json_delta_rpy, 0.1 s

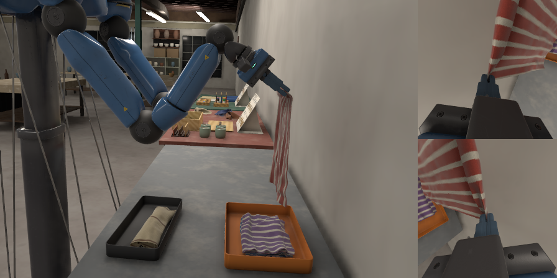R 681 -216 1262, 81 0 -59, 59 0 81, 3. L 682 -2 1262, 81 0 -58, -58 0 -81, 3. Base. Camera 530 -1212 1342, -5 97 -22, 100 6 4

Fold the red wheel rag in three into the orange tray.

{"right": {"grip": 0.06}, "left": {"grip": 0.06}, "base": {"forward": 3.0, "left": -16.0, "turn_left": -0.1}}
